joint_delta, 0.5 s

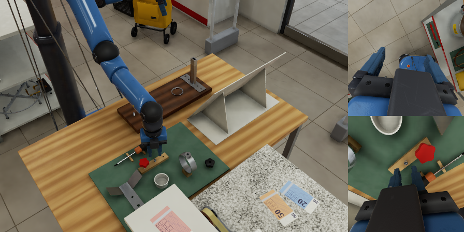R joints 62 34 51 0 -86 29, 338 -699 66, -1 1 -100, -100 1 1, 27. L joints 0 3 118 0 -105 -7, 485 215 183, 26 0 -97, -12 -99 -3, 94. Torso joints 817. Base. Camera 316 -1479 1073, 9 69 -72, 99 -14 -1

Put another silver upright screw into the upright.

R501503490499510499500 L500500500500500500500 B500500500
